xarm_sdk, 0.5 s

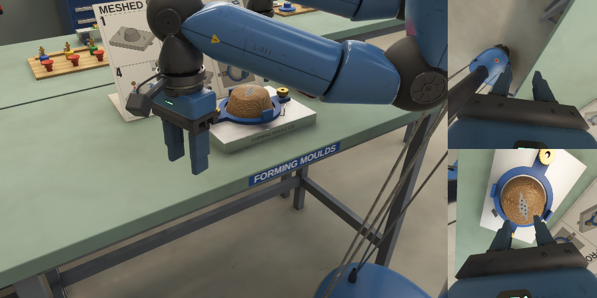R 466 -43 120, 0 0 -100, 99 12 0, 46. L 397 348 131, 0 1 -100, 97 -22 0, 46. Base. Camera 87 752 478, 43 -72 -55, -86 -50 -2
right.set_servo_cartesian([465.9, -42.9, 120.1, 179.8, -0.2, 96.7])
right.set_gripper_position(418)
left.set_servo_cartesian([397.3, 347.6, 130.6, -179.7, -0.5, 77.1])
left.set_gripper_position(412)
base.move(0.0, 0.0, 0.0)

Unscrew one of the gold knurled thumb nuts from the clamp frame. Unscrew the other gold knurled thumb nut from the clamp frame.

right.set_servo_cartesian([447.9, -69.9, 111.4, 180.3, 0.0, 71.1])
left.set_servo_cartesian([444.8, 239.8, 118.3, -179.9, 0.1, 45.7])
base.move(-0.1, 0.0, 0.0)
